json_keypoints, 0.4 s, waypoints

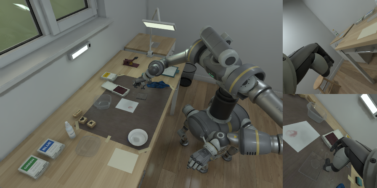R 625 -288 71, 1 -1 -100, 78 -62 2, 15, tips 14 19 90, 15 59 91, 5 36 59, -8 33 52, -18 33 47. L 643 366 97, 51 11 -85, -84 -14 -53, 0, tips 18 -37 67, 15 -40 104, 5 -36 62, -8 -33 56, -19 -32 50. Camera 987 614 874, -29 -69 -66, -92 39 0
{"right": {"points": [623.1, -285.9, 190.7, 610.8, -276.6, 70.4, 638.6, -298.5, 71.1], "thumb": [14.1, 19.5, 90.2], "index": [14.5, 58.5, 91.3], "middle": [5.2, 36.4, 59.3], "ring": [-8.0, 33.1, 52.5], "little": [-17.8, 33.1, 47.1]}, "left": {"points": [581.1, 352.0, 198.7, 634.4, 364.3, 91.4, 651.2, 367.2, 102.0], "thumb": [17.7, -36.7, 67.5], "index": [14.5, -39.5, 104.4], "middle": [5.2, -36.3, 62.3], "ring": [-8.1, -33.4, 56.0], "little": [-18.9, -32.3, 50.3]}}

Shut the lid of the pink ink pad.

{"right": {"points": [633.9, -298.3, 198.0, 621.9, -289.2, 77.6, 649.5, -311.8, 78.5], "thumb": [14.0, 18.7, 90.3], "index": [13.5, 60.0, 91.1], "middle": [5.2, 36.6, 61.1], "ring": [-8.0, 32.7, 54.2], "little": [-17.7, 33.0, 48.8]}, "left": {"points": [580.7, 352.5, 198.3, 634.0, 364.6, 91.0, 650.8, 367.5, 101.6], "thumb": [17.5, -37.6, 67.3], "index": [14.0, -40.4, 105.0], "middle": [5.2, -36.3, 62.2], "ring": [-8.1, -33.5, 55.9], "little": [-19.2, -32.6, 50.8]}}
